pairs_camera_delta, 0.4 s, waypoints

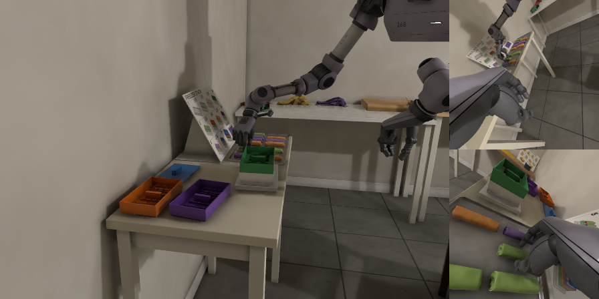R 91 0 1499, -1 97 24, -49 20 -85, 16, tips 15 25 125, 22 68 125, 5 43 74, -11 40 66, -27 37 59. L 487 12 1011, -4 96 29, 50 27 -82, 21, tips 15 -29 124, 22 -65 126, 5 -65 125, -11 -40 66, -27 -38 59. Base. Camera 455, 0 -96 -29

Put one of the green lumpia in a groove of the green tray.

R: position x=+0 y=+2 z=+1 rotation rx=+0.1 ry=+0.5 rz=+0.2 grip=-8 thumb thumb_x=+0 thumb_y=+7 thumb_z=+0 index index_x=+0 index_y=-4 index_z=+0 middle middle_x=+0 middle_y=+0 middle_z=+0 ring ring_x=+0 ring_y=+0 ring_z=+0 little little_x=+0 little_y=+0 little_z=+0 | L: position x=+0 y=+0 z=+0 rotation rx=+0.3 ry=+0.1 rz=-0.3 grip=+1 thumb thumb_x=+0 thumb_y=+0 thumb_z=+0 index index_x=+0 index_y=+0 index_z=+1 middle middle_x=+0 middle_y=+0 middle_z=+0 ring ring_x=+0 ring_y=+0 ring_z=-1 little little_x=+0 little_y=+0 little_z=+0 | base forward=+0 left=+0 turn_left=+0.0
